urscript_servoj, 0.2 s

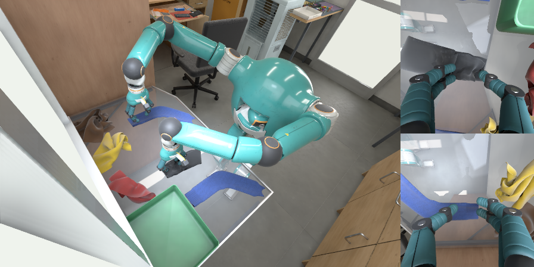R joints 131 82 -100 94 109 -85 41, 537 -319 934, 0 -1 -100, 100 -7 0, 34, tips 0 -26 145, 12 25 147, -12 25 146. L joints 122 22 -77 56 -83 92 58, 570 -65 882, -4 0 -100, 100 -4 -4, 42, tips 0 30 146, 12 -29 146, -12 -29 146. Torso joints 378. Base. Camera 814 228 1574, -50 -38 -78, -71 69 12
servoj([2.2810, 1.4377, -1.7371, 1.6472, 1.8951, -1.4757, 0.7075]) # right
rq_move(187) # right
set_thumb([0.000, -0.026, 0.145]) # right
set_index([0.012, 0.025, 0.147]) # right
set_middle([-0.012, 0.025, 0.146]) # right
servoj([2.1265, 0.3844, -1.3490, 0.9790, -1.4425, 1.6030, 1.0116]) # left
rq_move(170) # left
set_thumb([0.000, 0.030, 0.146]) # left
set_index([0.012, -0.029, 0.146]) # left
set_middle([-0.012, -0.029, 0.146]) # left
set_torso([0.378])
set_base([0.000, 0.000, 0.0000])

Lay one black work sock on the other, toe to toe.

rq_move(186) # right
set_index([0.012, 0.025, 0.146]) # right
set_middle([-0.012, 0.024, 0.146]) # right
servoj([2.1124, 0.3845, -1.3601, 1.0016, -1.4665, 1.5740, 0.9806]) # left
set_index([0.012, -0.030, 0.146]) # left
set_base([0.000, 0.000, 0.0001])
